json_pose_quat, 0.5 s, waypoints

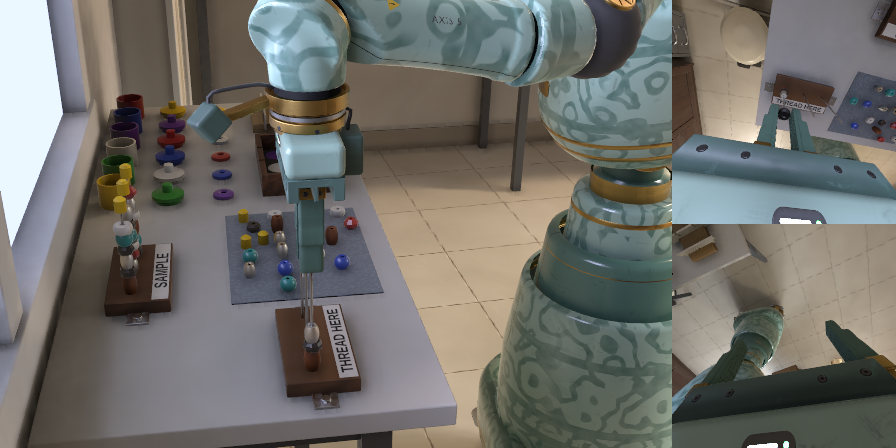R 334 -307 277, 0 0 -100, 0 -100 0, 110. L 510 616 141, 1 0 -100, 12 -99 0, 17. Camera 501 1329 520, -2 -90 -44, -100 2 -1
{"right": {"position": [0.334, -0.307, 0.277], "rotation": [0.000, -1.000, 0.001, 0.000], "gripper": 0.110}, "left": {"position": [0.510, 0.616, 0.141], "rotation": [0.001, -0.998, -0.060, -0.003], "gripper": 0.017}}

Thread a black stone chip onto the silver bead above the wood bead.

{"right": {"position": [0.334, -0.307, 0.276]}, "left": {"position": [0.510, 0.615, 0.132], "rotation": [0.001, -0.998, -0.060, -0.004], "gripper": 0.000}}
